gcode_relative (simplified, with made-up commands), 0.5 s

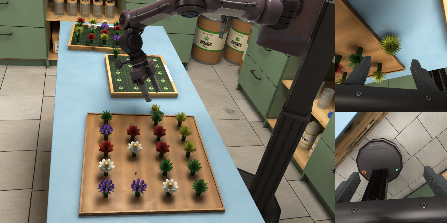R 309 -155 205, 0 0 -100, 0 -100 0, 110. L 413 357 85, -53 -2 -85, 1 -100 2, 68. Base. Camera -7 1368 780, 27 -77 -57, -90 -42 14

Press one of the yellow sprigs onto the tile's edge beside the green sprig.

T1 G91 G1 X-0.7 Y-0.5 Z0.1
T2 G91 G1 X-0.4 Y-0.7 Z-1.1 A0.9 B5.3 C1.9 S68.0
